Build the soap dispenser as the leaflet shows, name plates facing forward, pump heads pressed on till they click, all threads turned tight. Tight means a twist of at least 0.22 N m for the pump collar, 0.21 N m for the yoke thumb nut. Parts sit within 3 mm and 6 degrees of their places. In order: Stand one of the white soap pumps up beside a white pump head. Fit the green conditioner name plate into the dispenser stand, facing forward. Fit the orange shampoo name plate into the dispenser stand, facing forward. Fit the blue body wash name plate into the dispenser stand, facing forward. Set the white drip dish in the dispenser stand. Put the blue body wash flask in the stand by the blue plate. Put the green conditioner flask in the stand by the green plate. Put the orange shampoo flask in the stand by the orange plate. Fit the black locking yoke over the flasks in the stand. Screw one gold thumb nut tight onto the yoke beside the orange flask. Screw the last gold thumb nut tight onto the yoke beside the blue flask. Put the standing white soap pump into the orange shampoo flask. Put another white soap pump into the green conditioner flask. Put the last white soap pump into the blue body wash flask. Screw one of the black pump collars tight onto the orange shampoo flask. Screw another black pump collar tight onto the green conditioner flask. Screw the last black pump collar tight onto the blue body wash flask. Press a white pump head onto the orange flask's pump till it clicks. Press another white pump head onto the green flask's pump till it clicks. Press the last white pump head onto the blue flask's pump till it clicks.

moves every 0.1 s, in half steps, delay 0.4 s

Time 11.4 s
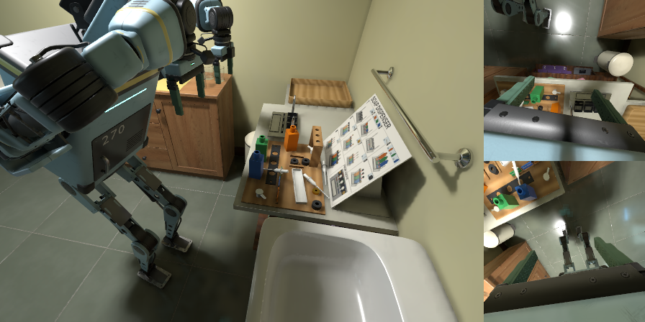C539 R466568404500600500461500408110e437527335 L486580492500600499538501592110e439528554

hold
B501501495
B503504483
B506507467
B510510451
B512513440
B513514434
B513514433
B513513435
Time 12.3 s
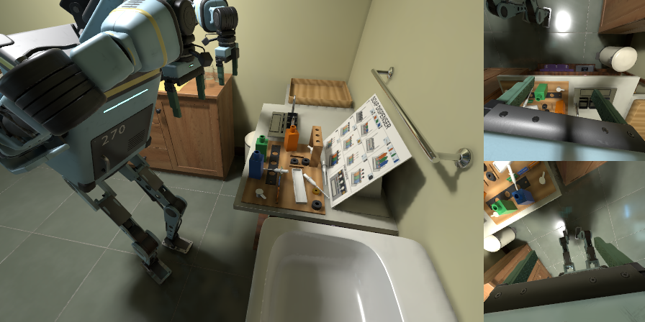C539 R467568398500600500453500412110e432527331 L495580484500600499547501588110e454528549

B511512443
B509510454
B506507469
B502503485
hold
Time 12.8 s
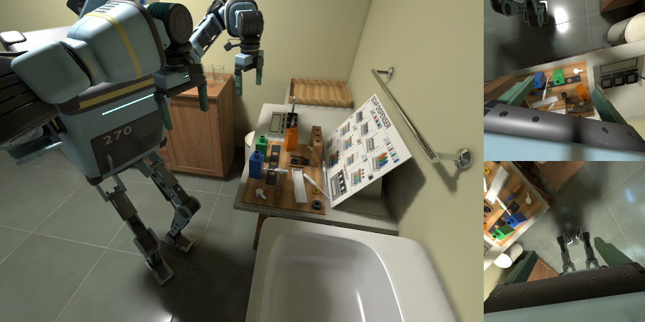C539 R466568381500600501433500426110e416527325 L514580457500600499567501574110e490528531

hold
hold
hold
R496502493500498500500 L506502494
R484504485500494500500 L510502487
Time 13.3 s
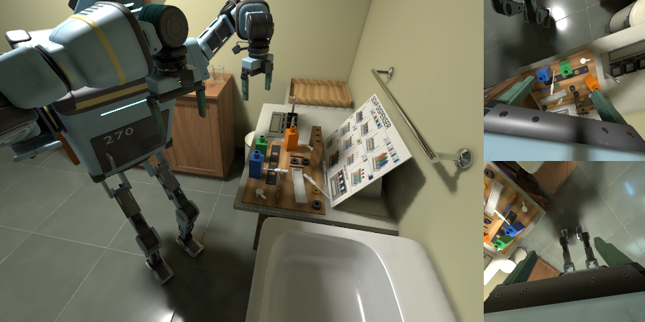C539 R465568377500600501429500430110e412527324 L517580451500600499571501570110e497528525

R465510467500486497500 L521506470
R448518447498478496500 L533508451
R436522434498472496500 L538510443503502500500
R429524427498468496500e418532435 L537512444
R426524427498468496500e409536438 L526508461
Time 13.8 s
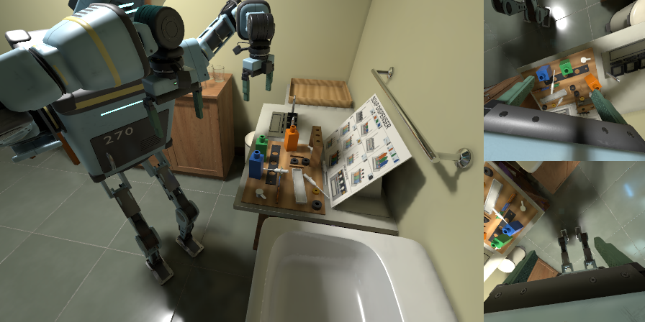C539 R461569373501600500433501426110e408529320 L520581447500600499571501571110e500527522

R426524427497468494500e401538444 L514504480
R428522428497468494500
R426524427498468496500
R428524428498470496500
R428524428497470494500e382544482
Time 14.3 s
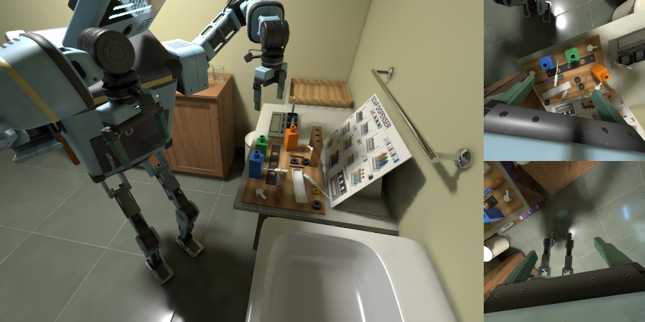C539 R442575354506600499456502410110e385538303 L528583436500600501571500570110e506519509

R428522428497468494500e374540493
R430522428497468494500e377540504
R436522434498470496500e387536514 L500500500
R443518440498474496500
R461514460497484497500
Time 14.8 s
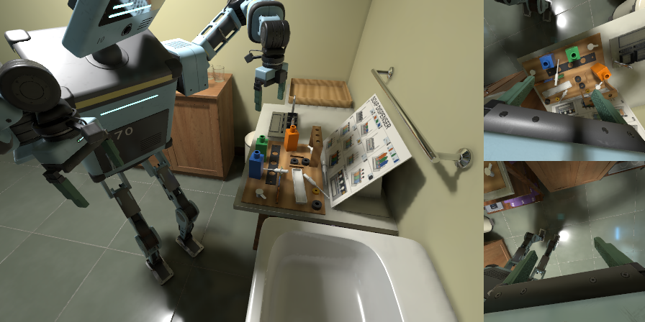C539 R422582334512599500485502401110e353551296 L528583436500600500571500570110e506519509

R478506479497492500500
R493502493499496501500
R500502497500498500500
hold
R500500500
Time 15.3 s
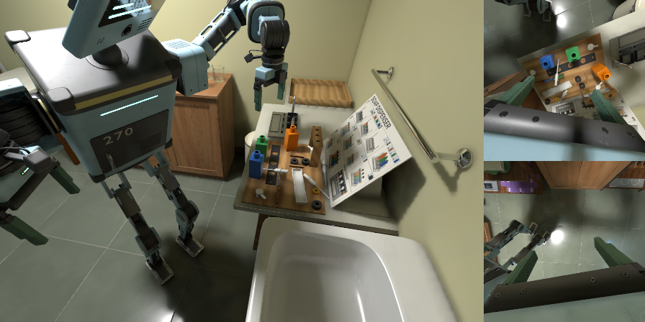C539 R408586321515599501504500400110e331558300 L528583436500600500571500570110e506519509

hold
L500496500500502500500
L501494499500508500495
L506498494500524503500
L507506490502542504492
R500500500 L510520487504560507500
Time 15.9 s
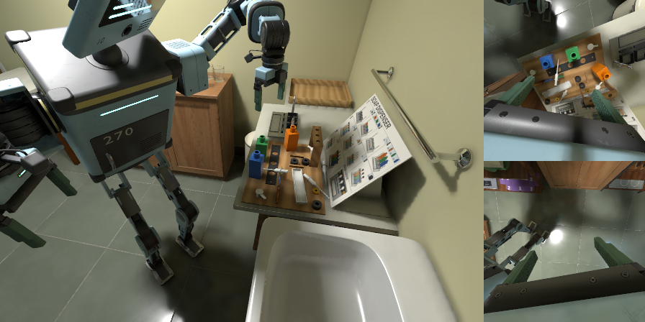C539 R408587321515599501505500400110e331558300 L528583436500600500571500570110e506519509

L512530484503570508492
L512536481502576510500
L512536481500578511492
L512536481500578511500
L514536483497578511492
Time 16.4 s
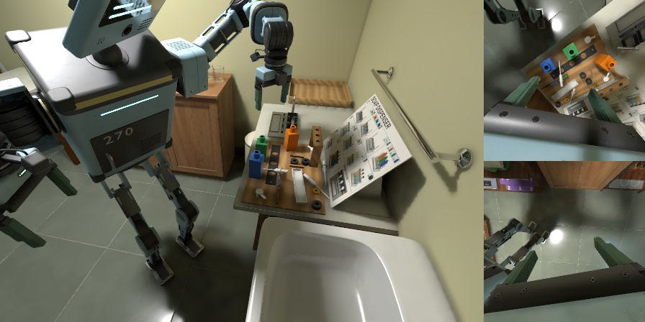C539 R408587321515599501505500400110e331558300 L530585433497600503592502539090e511522504

L514536483497578511500
L512536481496578513492
L512536481495578514500
L512536481495578514492
L512536481493578516500
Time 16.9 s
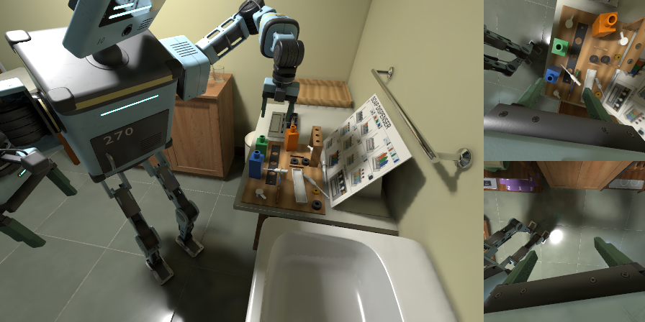C539 R408587321515599501505500400110e331558300 L533595429490599508594512467073e519527496

L512536481493578516492
L514538483492578517500
L514536483491576519492
L514536483489576517500
L512536481488576519493
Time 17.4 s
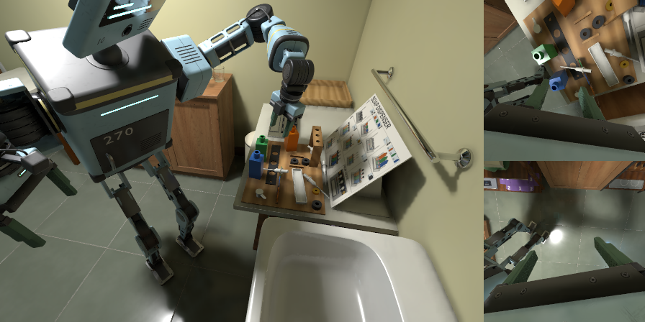C539 R408587321515599501505500400110e331558300 L537605423484598513545519412050e524532486

L512538481489574520500
L514538480488570519496
L515546478489558517500
L516554477492542512500
L518560476494524506500
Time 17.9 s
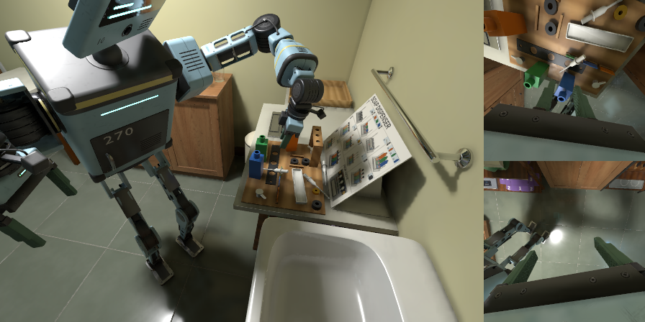C539 R408587321515599501505500400110e331558300 L541615419478596518473511404034e529539476

L518556478499510501500
L512538484
L505520491
L503508497
hold
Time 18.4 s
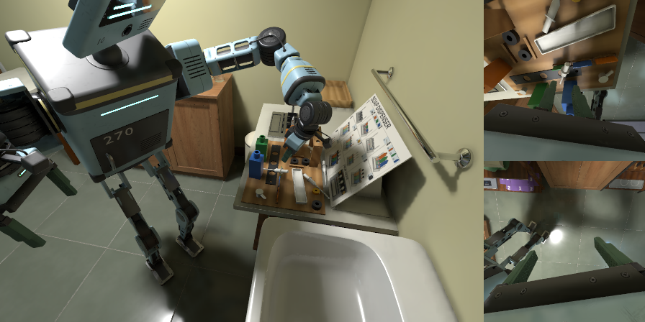C539 R408587321515599501505500400110e331558300 L546629413475595521436500423030e532547464

L500500500
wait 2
L500504503
L499512504500498503500
L495526509
L495536511503496503500
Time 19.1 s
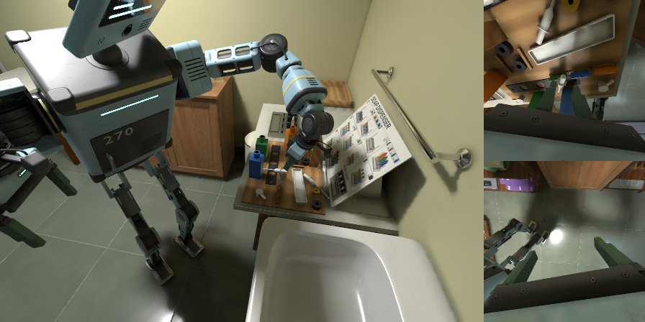C539 R408587321515599501505500400110e331558300 L547633411475595521436500423030e532549462

L492538512
L492532509
L494520506
L497510503
hold
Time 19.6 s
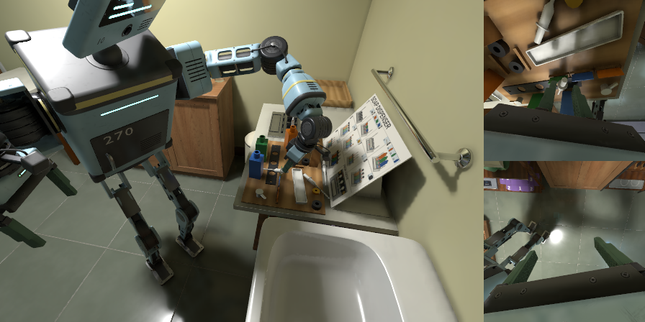C539 R408587321515599501505500400110e331558300 L546639413473594522438500422030e532553462

L500502500
L500500500500500500477
L500500500
hold
hold
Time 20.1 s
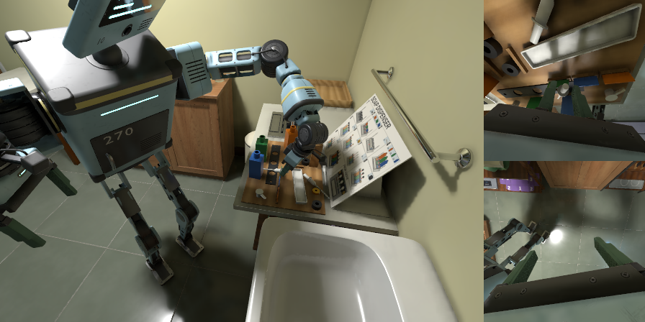C539 R408587321515599501505500400110e331558300 L545643414473594522438500422030e532554462

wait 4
L500498500
L500492500
L503480503499500499500
L509464508497498494500
L520446522493494485500
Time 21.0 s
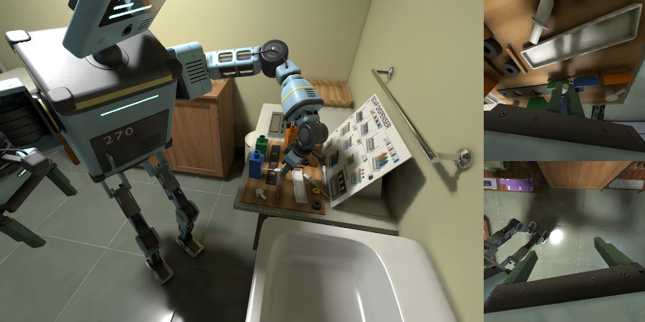C539 R408587321515599501505500400110e331558300 L545643414473594522438500422011e532554462

L535432536487490473500
L548426548484486465500
L555422558481484459500
L558418561479482455500
L561418561479482455500
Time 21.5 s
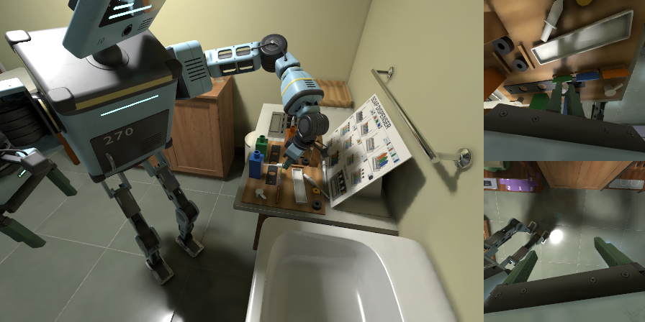C539 R408587321515599501505500400110e331558300 L548633417481597517440502420011e531547474

L562418562479484455500
L561416564479484452500
L559414562479482452500
L559414562479482455500
L560418565481482457500
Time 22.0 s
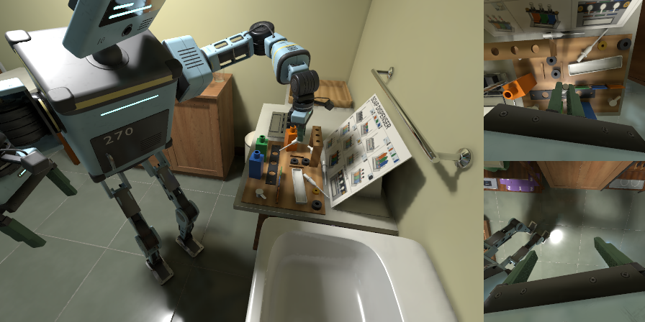C539 R408587321515599501505500400110e331558300 L563612433519598497456506410011e521548507

L557428565482484458500
L548460557485488466500e469568523
L539494546491492478500
L528524535497496489500
L519540526498498496500
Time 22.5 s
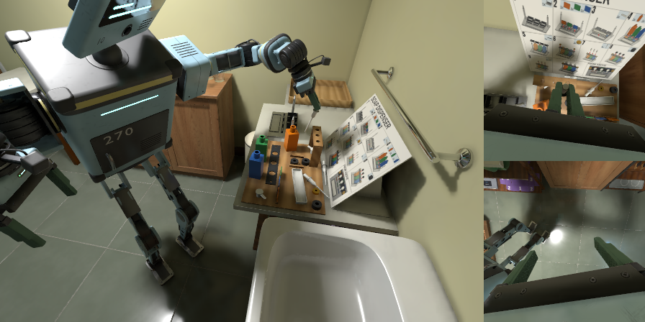C539 R408587321515599501505500400110e331558300 L579590451559580486473502404011e511572523

L510534515
L504518507
L503506503
hold
hold
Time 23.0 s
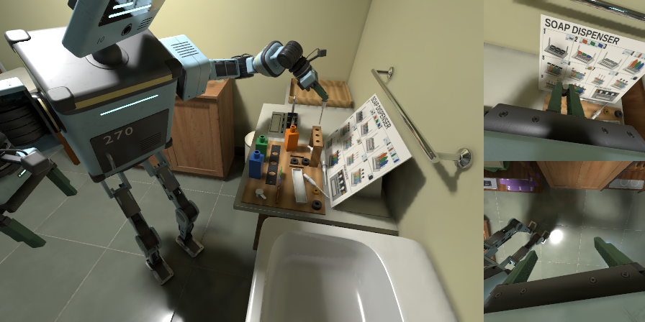C539 R408587321515599501505500400110e331558300 L587592461570570484479499402011e505583527

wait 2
L500502500
L497504500
L496508502
L496508502
L496508502
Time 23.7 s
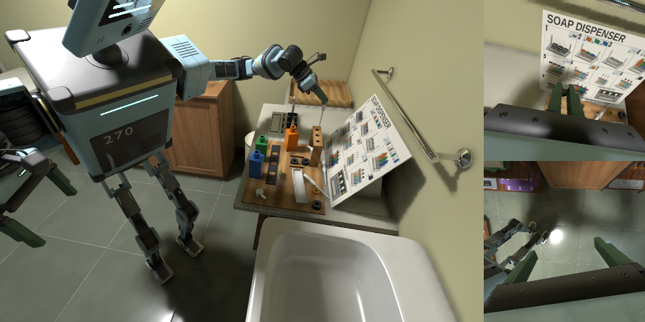C539 R408587321515599501505500400110e331558300 L587594462570570484479500402011e505583527

L496508502
L496510502
L496510502
L499510501
L500510500
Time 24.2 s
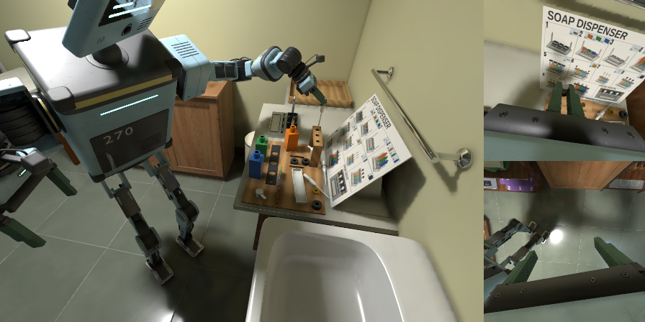C539 R408587321515599501505500400110e331558300 L586596462570570484479500402011e504585527

L500508500
L500508500
L500506500
hold
hold
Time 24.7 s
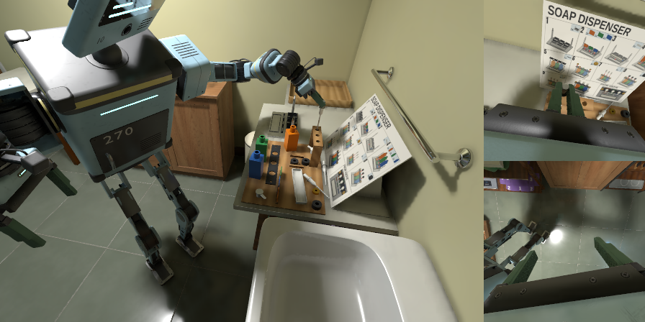C539 R408587321515599501505500400110e331558300 L586599462570570484479500402011e503586528

L500506500
L500516500
L499534501
L499548501
L500556500
L500552500
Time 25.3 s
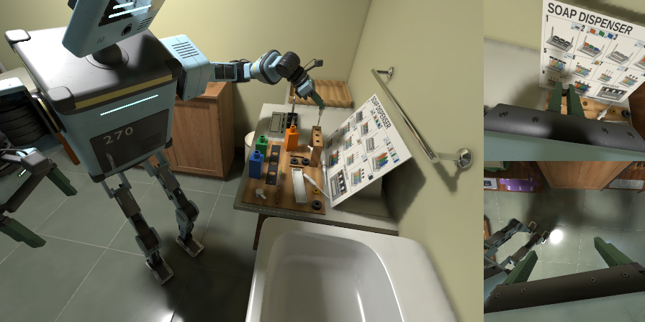C539 R408587321515599501505500400110e331558300 L586600462570570485479500402011e502587528

L500538500
L500522500
L500510500
hold
hold
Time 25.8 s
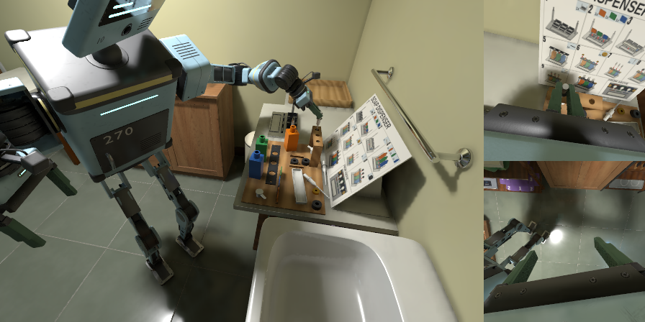C539 R408587321515599501505500400110e331558300 L586613462570570485479500402011e499591529

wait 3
L500502500
L501504501
L501506501
L500508500
L500510500
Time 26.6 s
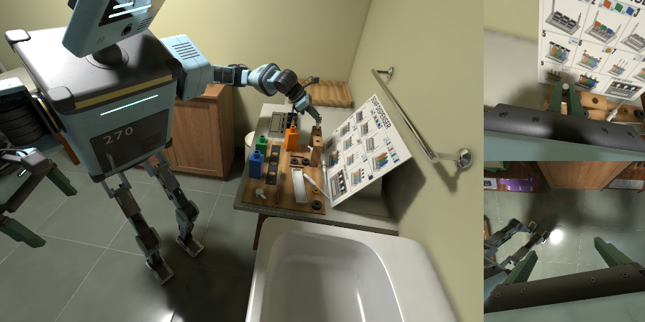C539 R408587321515599501505500400110e331558300 L586615462570570485479500402011e499592529

L500510500
L500510500
L500510500
L500512500
L500512500499500501500
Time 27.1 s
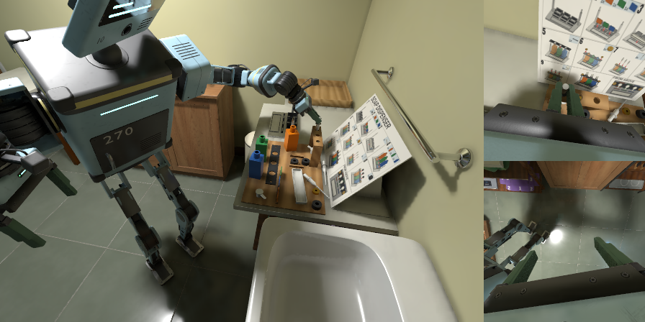C539 R408587321515599501505500400110e331558300 L586618462570570485479500402011e498592529

L500510500
L500510500
L500510500
L499510501
L499510501
